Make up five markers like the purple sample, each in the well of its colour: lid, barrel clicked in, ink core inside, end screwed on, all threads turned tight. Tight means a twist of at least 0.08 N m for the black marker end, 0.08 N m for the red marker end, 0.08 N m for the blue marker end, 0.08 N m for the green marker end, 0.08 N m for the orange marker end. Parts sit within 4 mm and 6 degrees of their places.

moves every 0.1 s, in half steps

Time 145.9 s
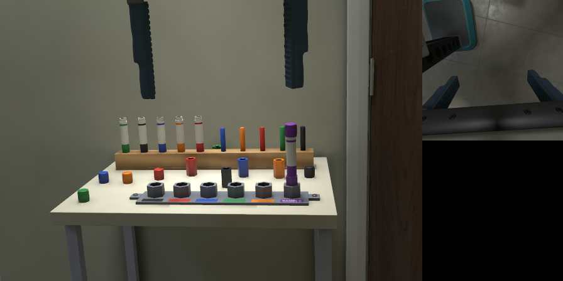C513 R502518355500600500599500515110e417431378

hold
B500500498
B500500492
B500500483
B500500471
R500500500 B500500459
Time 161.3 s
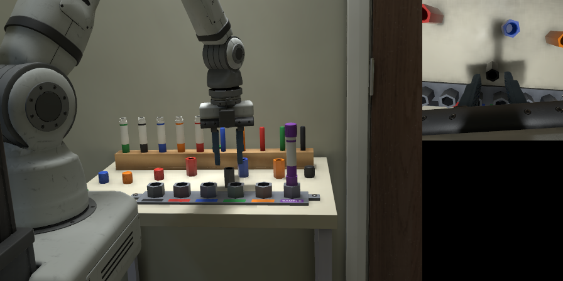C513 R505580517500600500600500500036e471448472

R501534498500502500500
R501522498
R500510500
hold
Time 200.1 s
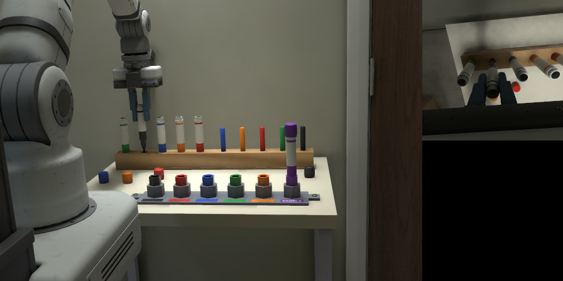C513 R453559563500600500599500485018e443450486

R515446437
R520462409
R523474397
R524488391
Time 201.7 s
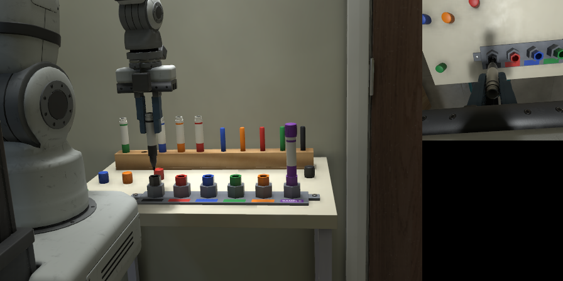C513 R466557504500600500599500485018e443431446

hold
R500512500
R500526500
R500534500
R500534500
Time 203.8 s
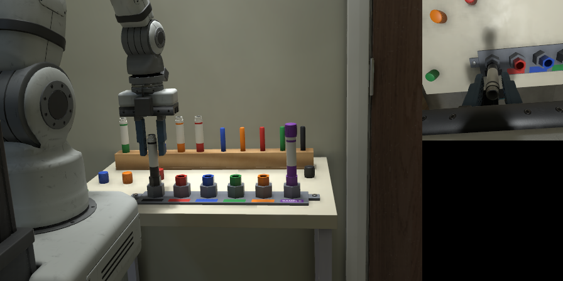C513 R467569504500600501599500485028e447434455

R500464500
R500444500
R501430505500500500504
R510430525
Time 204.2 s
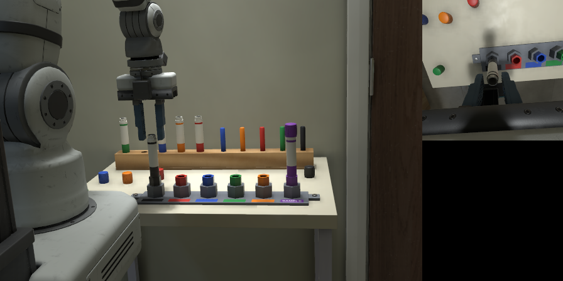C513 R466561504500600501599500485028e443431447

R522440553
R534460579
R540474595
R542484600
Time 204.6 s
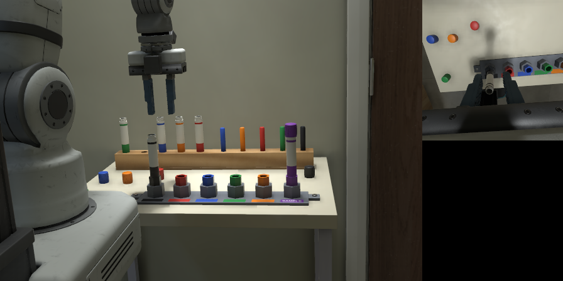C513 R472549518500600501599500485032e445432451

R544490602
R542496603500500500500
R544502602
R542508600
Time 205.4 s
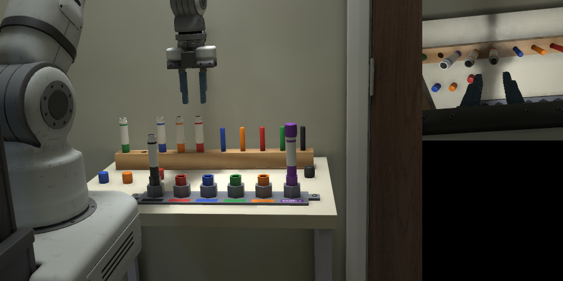C513 R487551555500600500599500485032e457448480

R509516520
hold
hold
hold
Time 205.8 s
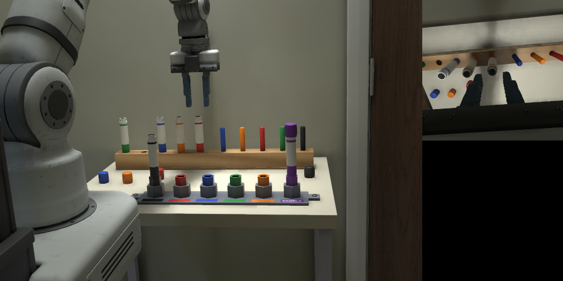C513 R489553557500600500599500485032e458450483

hold
R500500500
R500508500
R500524500
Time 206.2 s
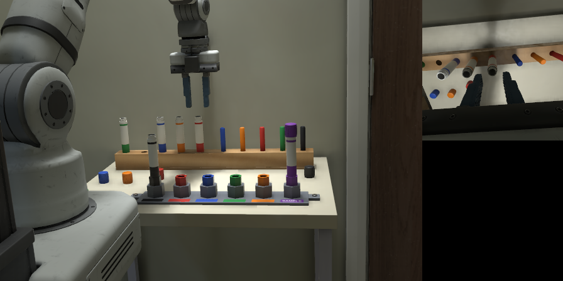C513 R489553557500600500599500485032e458450483

R500544500
R500562500
R500562500
R498552499
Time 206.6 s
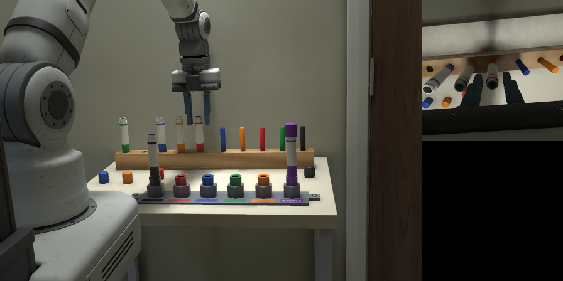C513 R489565558500600500599500485032e460454487

R500532500
R500518500
R500508500
hold
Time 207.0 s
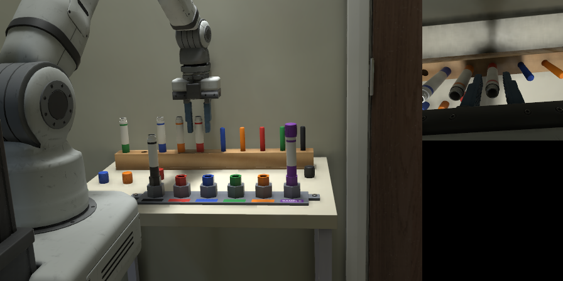C513 R489569558500600500599500485032e461456489

hold
R500500500500500500478
hold
hold
hold
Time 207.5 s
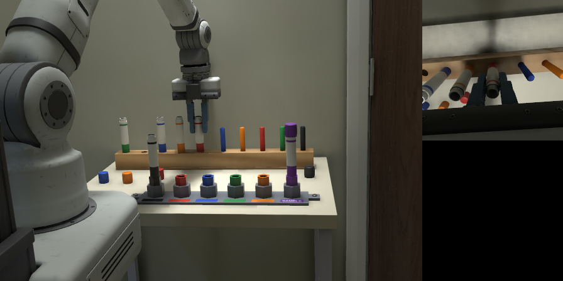C513 R489569558500600500599500485019e461456489

hold
hold
R501496498
R501482498
R500466500
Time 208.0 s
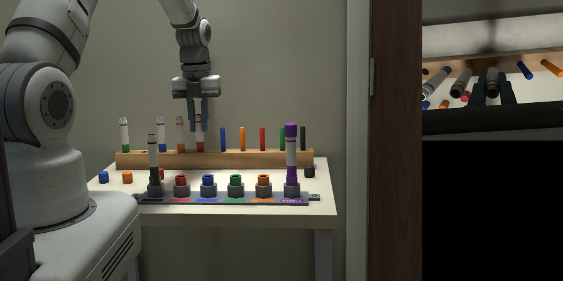C513 R489567557500600500599500485018e460455488

R500444500
R499432495
R496434472
R490446443
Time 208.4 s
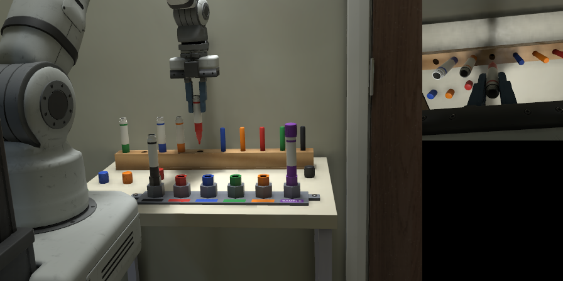C513 R488555554500600500599500485018e458450482

R488460416
R486472400
R483486394
R481494393
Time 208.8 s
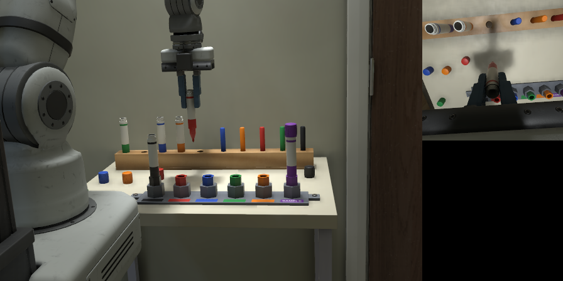C513 R485550534500600501599500485018e454440467

R484500392
R484504392
R484510396
R484516403
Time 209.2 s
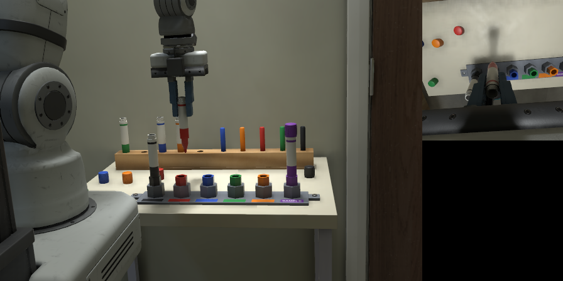C513 R482552513500600501599500485018e449433453

R488520420
R491522438
R495520462
R498518480
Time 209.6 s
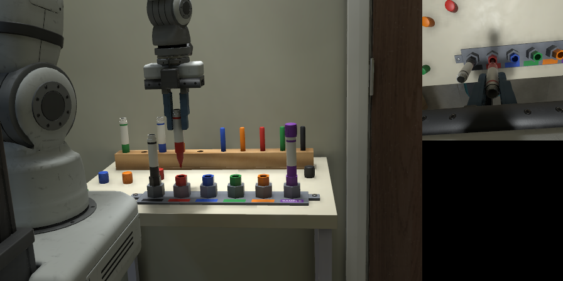C513 R480556502500600500599500485018e447431446

hold
hold
hold
hold
R500512500
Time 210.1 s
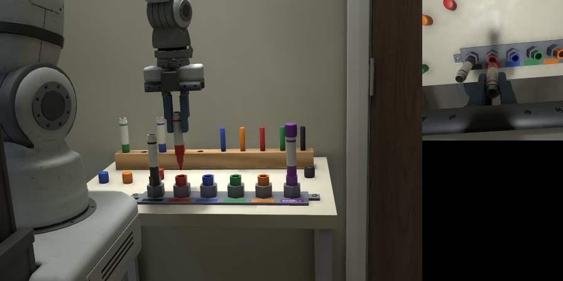C513 R480557502500600500599500485018e447432447

R500526500
R500536500
R500536500
R498532499
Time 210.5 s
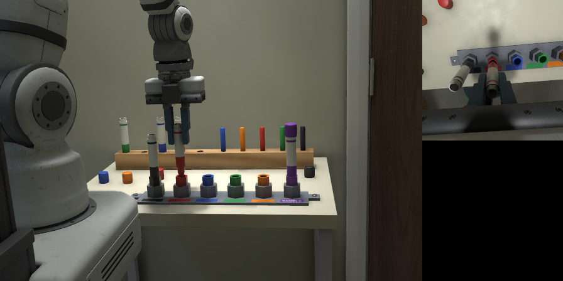C513 R480564502500600500599500485018e450433451

R498528499
R500526500
R500528500
R500526500
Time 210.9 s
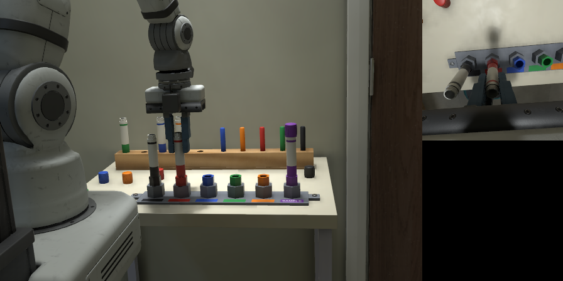C513 R480568502500600500599500485018e452434455

R500522500
hold
hold
R500508500
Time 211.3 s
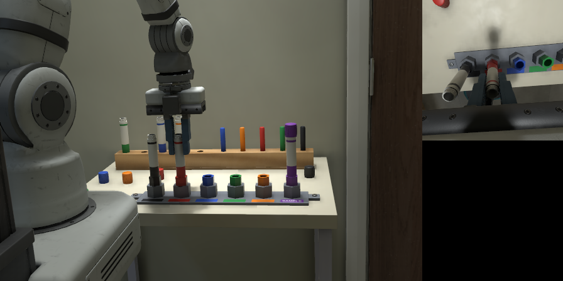C513 R480568502500600501599500485018e453435456

R500504500500500500510
R500502500
hold
hold
R500496500
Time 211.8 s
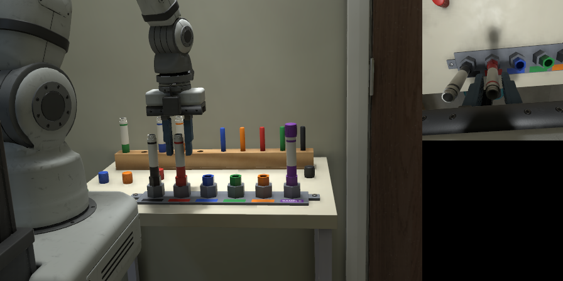C513 R480569502500600501599500485028e453435455

R500482500
R500462500
R500440500
R499428506500500500504
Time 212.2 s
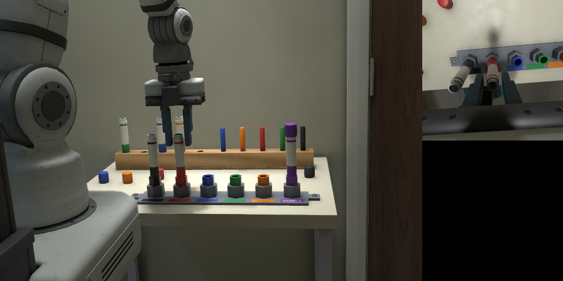C513 R480562502500600501599500485028e450433450

R492432533
R483444562
R477460591
R474474604
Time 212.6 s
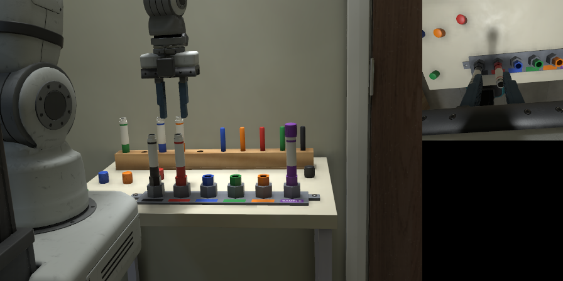C513 R477550512501600500599499485032e446432449

R471484609
R472492612
R472498612
R472502612
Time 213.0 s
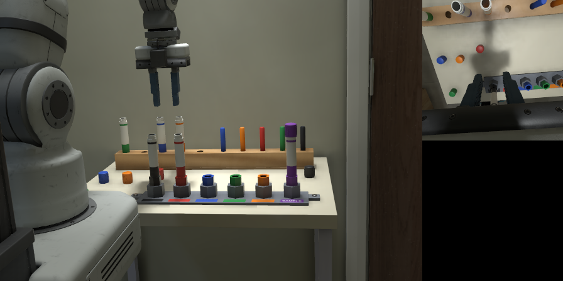C513 R472548535501600500599499485032e447437463

R471506609
R472512603
R477518587500500500500
R483520570
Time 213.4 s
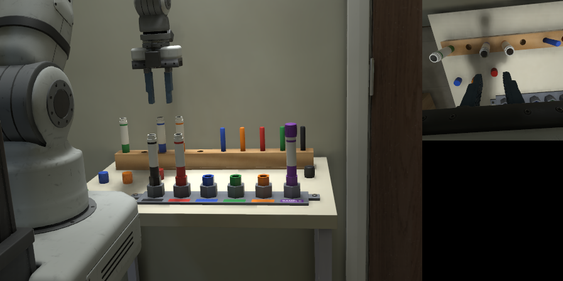C513 R466550555500600500599499485032e447444478

R490520543
R495516523
R498510508
hold
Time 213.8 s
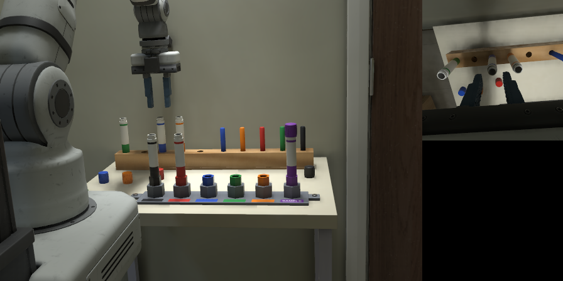C513 R465553561500600500599499484032e447448484

hold
hold
R501514498
R501532498
R501556498
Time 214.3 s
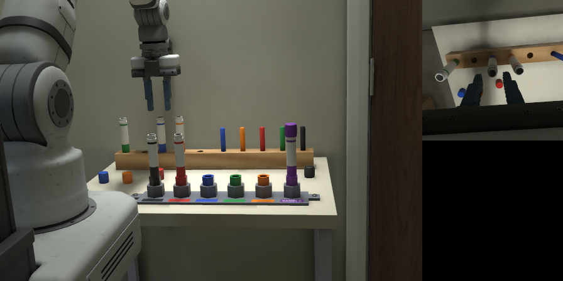C513 R465556561500600500599500484032e448449485

R500564500
R500558500
R500542500
R499526497
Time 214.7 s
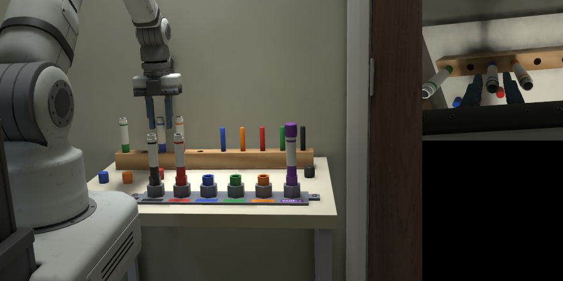C513 R465567561500600500599500484032e449453490

R500514500
R500504500
hold
R501500498500500500478
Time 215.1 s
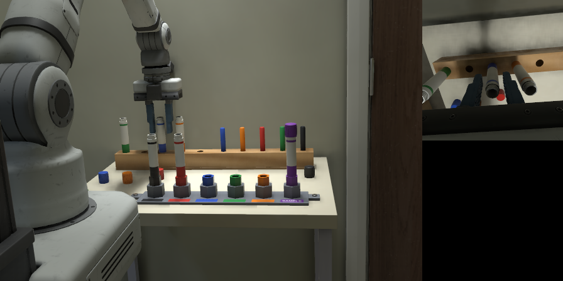C513 R465569561500600500599500484032e449454490

hold
R500500500
hold
hold
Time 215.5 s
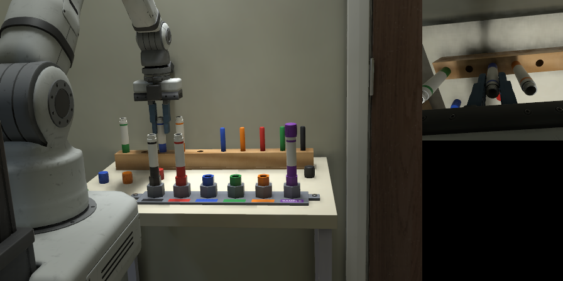C513 R465569561500600500599500484018e449454490

hold
R500496500
R500482500
R500466500
R499446497
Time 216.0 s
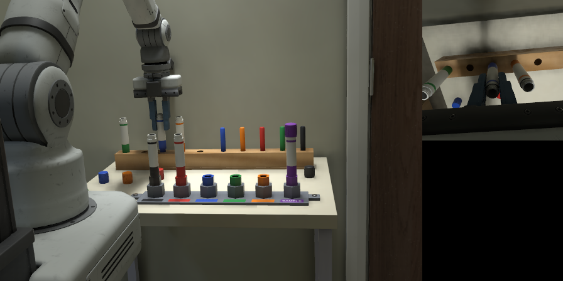C513 R465566561500600500599500484018e449453489

R501434494
R511436474
R524446449
R537462424
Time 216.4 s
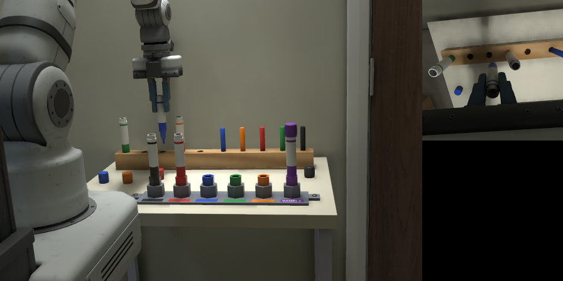C513 R467554556500600500599500485018e448446481

R545472408
R546484402
R547490400
R547496400
